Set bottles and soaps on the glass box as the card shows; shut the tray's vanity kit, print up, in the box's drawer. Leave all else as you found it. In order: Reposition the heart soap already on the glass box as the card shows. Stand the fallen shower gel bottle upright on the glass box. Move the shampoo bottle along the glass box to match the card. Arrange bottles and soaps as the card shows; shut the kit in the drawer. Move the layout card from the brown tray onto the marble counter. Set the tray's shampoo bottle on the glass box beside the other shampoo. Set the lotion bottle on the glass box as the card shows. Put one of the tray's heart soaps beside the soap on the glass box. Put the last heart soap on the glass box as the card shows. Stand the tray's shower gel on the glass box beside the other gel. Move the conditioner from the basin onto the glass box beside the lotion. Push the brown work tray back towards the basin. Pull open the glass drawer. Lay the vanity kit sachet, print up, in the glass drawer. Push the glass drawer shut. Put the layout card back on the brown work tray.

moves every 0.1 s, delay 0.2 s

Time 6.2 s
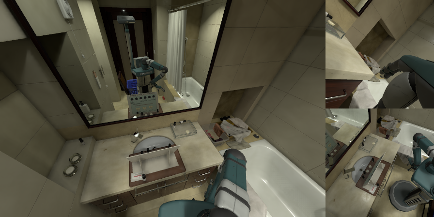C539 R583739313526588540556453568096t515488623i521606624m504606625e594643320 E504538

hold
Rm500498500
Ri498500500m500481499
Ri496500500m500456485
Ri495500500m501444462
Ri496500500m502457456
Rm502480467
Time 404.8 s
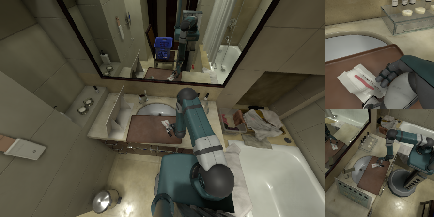C555 R515737360439576520561530573047t515514624i521578625m505575624e529603338 E508555

Rm495540500
Rt490512498
hold
Rm494540500
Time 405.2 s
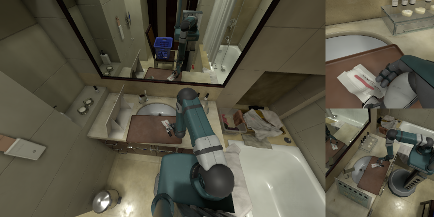C555 R515737360439576520561530573047t515514624i521578625m505575624e529603338 E508555

hold
Rt491512498
hold
hold
hold
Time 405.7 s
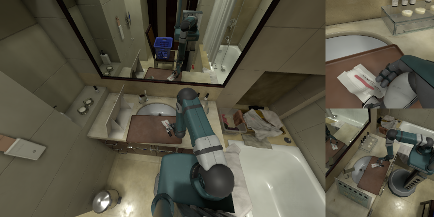C555 R515737360439576520561530573047t515515624i521578625m505575624e529603338 E508555

hold
Rt491511499m493539500
Rt492511499
hold
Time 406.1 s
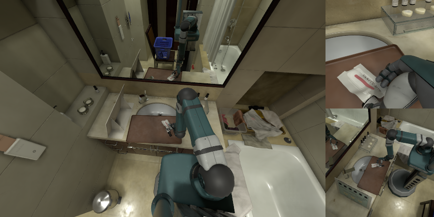C555 R515737360439576520561530573047t515515624i521578625m504575624e529603338 E508555

hold
hold
hold
Rt492511498
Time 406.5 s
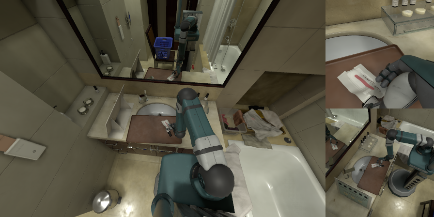C555 R515737360439576520561530573047t516515625i521578625m504575624e529603338 E508555

hold
Rt493511498
hold
hold
hold
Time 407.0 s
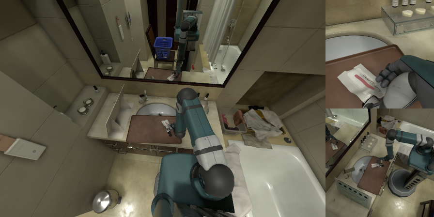C555 R515737360439576520561530573046t516515624i521578625m504575624e529603338 E508555

hold
hold
Rt493510499
Rm492539499
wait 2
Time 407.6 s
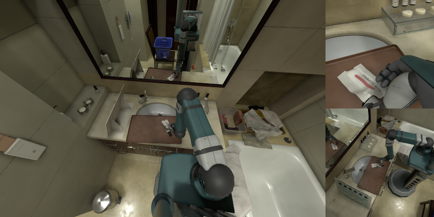C555 R515737360439576520561529574046t516515624i521578625m504575624e529603338 E508555

hold
hold
hold
hold
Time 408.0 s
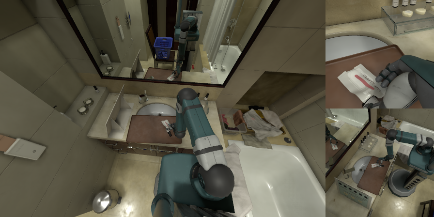C555 R515737360439576520561529574047t516515624i521578625m504575623e529603338 E508555

hold
hold
hold
Rt494511499
R501502502500500500500m493539500
